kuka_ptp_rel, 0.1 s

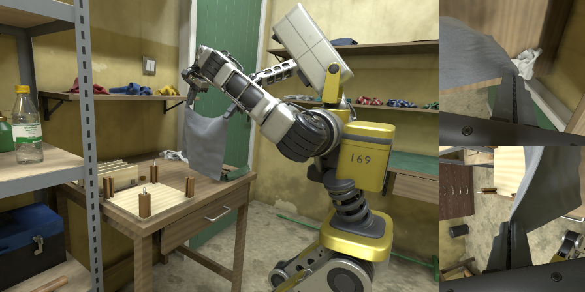R joints 154 25 -147 108 12 37 -5, 423 -18 1082, 13 72 -68, 27 -68 -68, 2. L joints 122 1 -103 47 -73 80 127, 605 0 1129, 44 -10 -89, 88 -11 45, 2. Torso joints 332. Base. Camera -130 791 1182, 57 -79 -22, -80 -59 6

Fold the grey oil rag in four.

R: PTP_REL {A1 0.35, A2 -0.17, A3 0.22, A4 -0.52, A5 -1.25, A6 1.50, A7 3.50}
R: GRIP(0.0)
L: PTP_REL {A1 -0.57, A2 -1.32, A3 -0.14, A4 -2.20, A5 0.20, A6 0.22, A7 1.44}
L: GRIP(0.0)
